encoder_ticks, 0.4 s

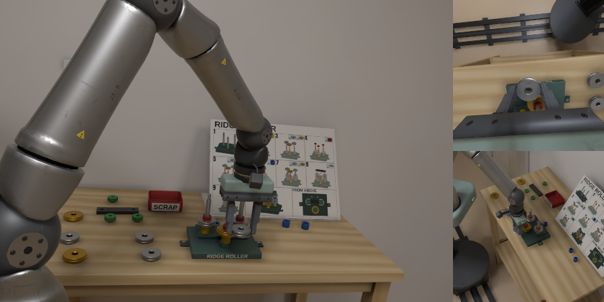R joints 12 23 1 111 -1 46 -56, 502 -89 933, 0 0 -100, -72 70 0, 45. Torso joints 494. Base. Camera -213 -494 1319, 81 53 -25, 57 -81 12
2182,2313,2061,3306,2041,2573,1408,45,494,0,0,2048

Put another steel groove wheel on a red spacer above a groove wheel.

2133,2334,2073,3146,2035,2713,1469,34,494,0,0,2048
